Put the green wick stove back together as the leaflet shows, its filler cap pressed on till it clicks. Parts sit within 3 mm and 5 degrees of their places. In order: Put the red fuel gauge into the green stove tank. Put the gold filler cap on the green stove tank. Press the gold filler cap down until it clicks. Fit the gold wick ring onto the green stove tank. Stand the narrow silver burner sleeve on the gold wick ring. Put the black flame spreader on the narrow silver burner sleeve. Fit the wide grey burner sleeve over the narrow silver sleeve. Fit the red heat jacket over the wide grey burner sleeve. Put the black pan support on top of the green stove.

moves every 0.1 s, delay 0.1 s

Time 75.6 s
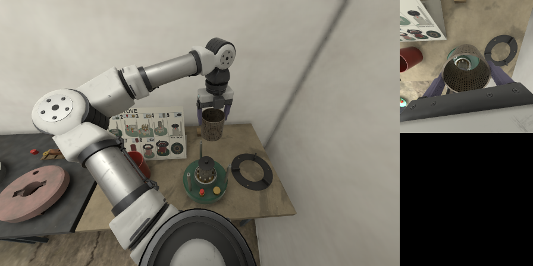C546 R512587343500600501597500524091e435545298

R489506452
R490524461
R493536472
R497535485
R499526495500500500500
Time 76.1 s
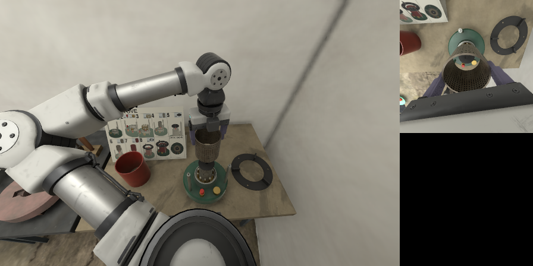C546 R506593322500600500597500524091e425548285

R500514499
hold
hold
hold
R500511500
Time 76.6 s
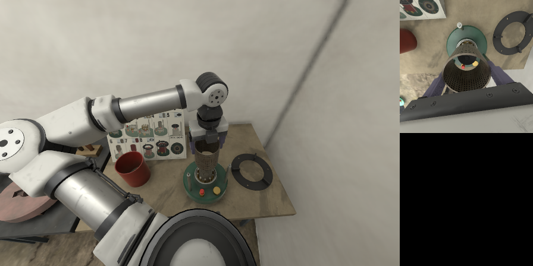C546 R506600320500600500597500524091e423552284

R501524501e498507502
R501534501e498510503
R501538500
R500536500
R500530500
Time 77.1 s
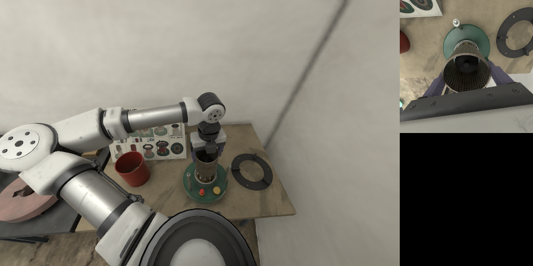C546 R506615320500600500597500524091e422556286

R500521500
R500513499
R500506499
hold
hold
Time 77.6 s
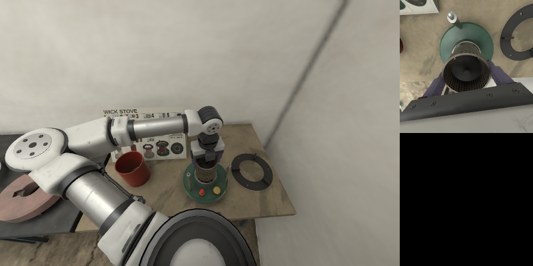C546 R506624320500600500597500524091e422561287

hold
R500500501
R499501502
R499502502
R500504501
R500505500
R500505500
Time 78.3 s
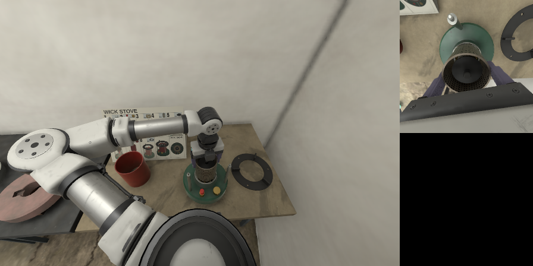C546 R506625321500600500597500524091e422561287

R500505500
R500505500
R500505500
R500505500
R500506500
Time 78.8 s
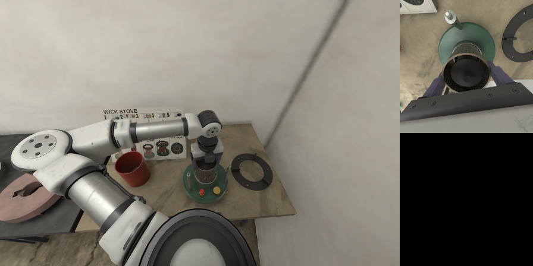C546 R506628321500600500597500524091e422563288

R500506500
R500505500
R500505500
R500504500
R500500500
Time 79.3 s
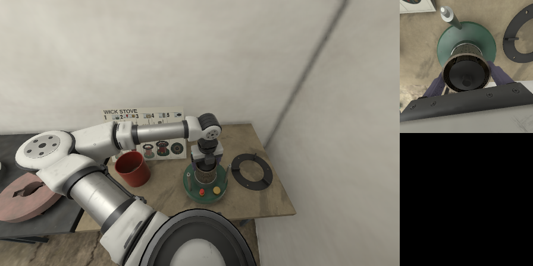C546 R506631321500600500597500524091e422564289

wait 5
R500500501500500500513
hold
R500499500
hold
hold
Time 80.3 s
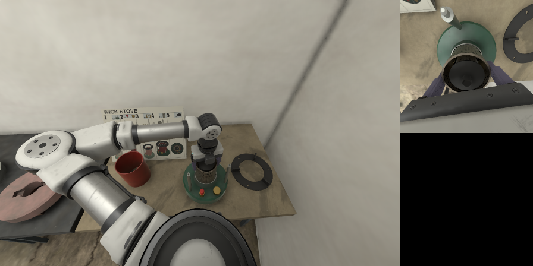C546 R506630321500600500597500524091e422564289

hold
hold
hold
R500488500
R500475500
R499462500
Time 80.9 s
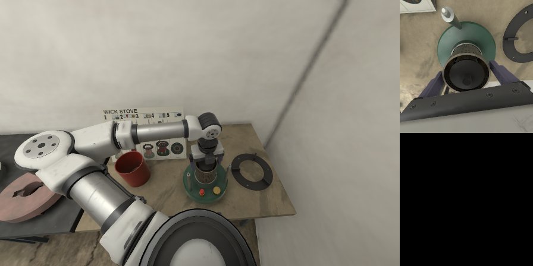C546 R506629321500600500597500524104e422563288

R498454501500500500460
R490452502500500500460
R479456503500499500460
R466469505499498500500
R455483508499497500460
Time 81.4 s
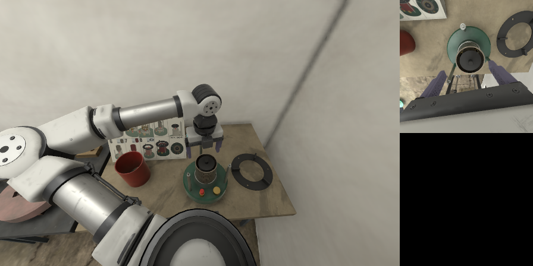C546 R502606322500600501597500524092e420554281

R450498510500496500460
R449508510500495501460
R449513509500495501460
R449514509500495501460
R449514509500495500470
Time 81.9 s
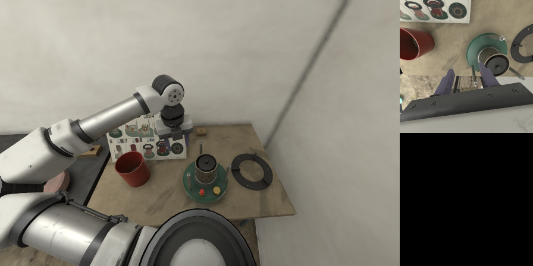C546 R477604327500600500595500531050e412562264

R449514509500495500500
R449514509500495501500
R450514509500495501500
R451515509500496501500
R453518509500497501500
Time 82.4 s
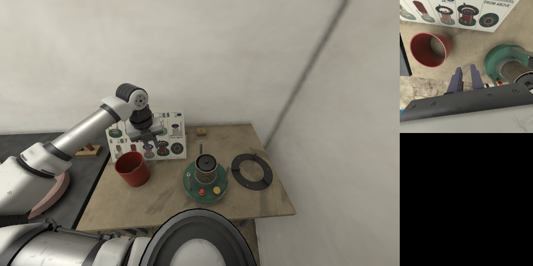C546 R450612332500600500592500540020e409570252

R461527507500498501500
R472535505500498501500
R485533503
R495525502501500500500
R500513501
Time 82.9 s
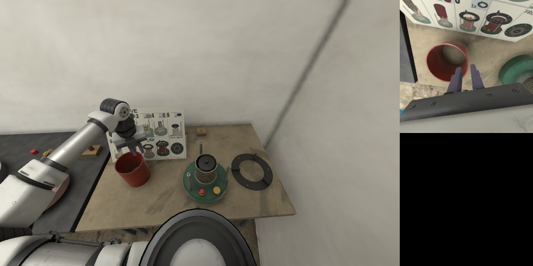C546 R432626335500600500590500544020e408578248

hold
R500500500
hold
R500501500
R501507502
R502514504
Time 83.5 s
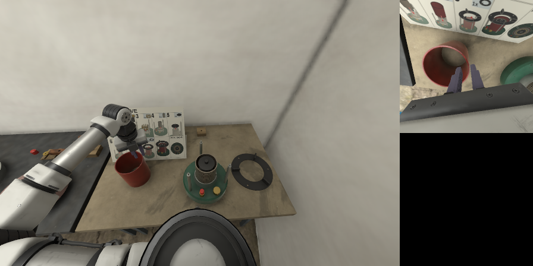C546 R432630336500600501590500544020e408580248

R502516503
R501514501
R500510500
R500506500
hold
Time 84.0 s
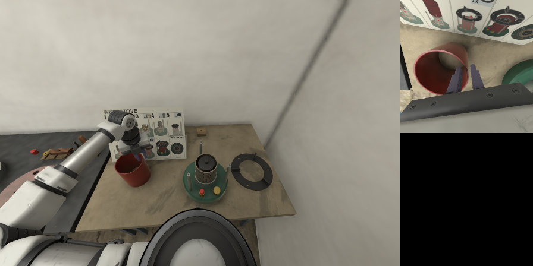C546 R432637337500600500590500544020e408583248

hold
R500500500500500500480
hold
hold
hold
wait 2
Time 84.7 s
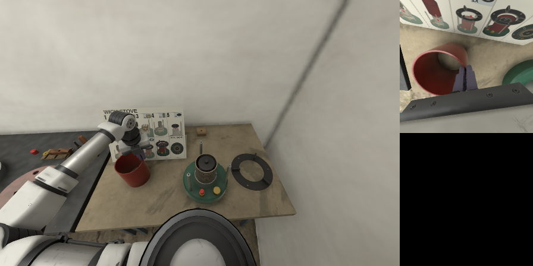C546 R432638337500600500590500544004e408583248

hold
hold
R501488500
R503475500
R513463499
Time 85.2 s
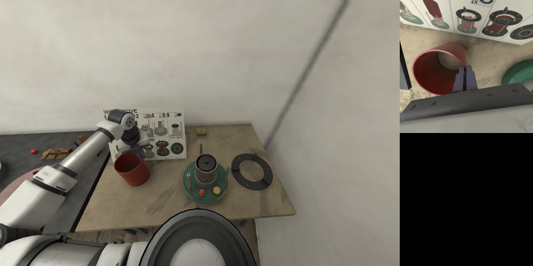C546 R433634337500600501590499544004e408583248

R525458497
R535459496
R540462496
R542463496
R542463496e508460513
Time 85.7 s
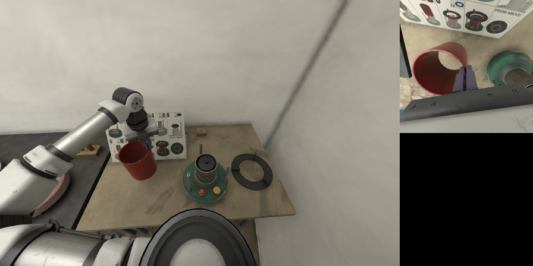C546 R448614335500600500590500544004e409571253

R542463496e511456514
R542463496e511464515
R542464496
R542464496
R542463497e514480526
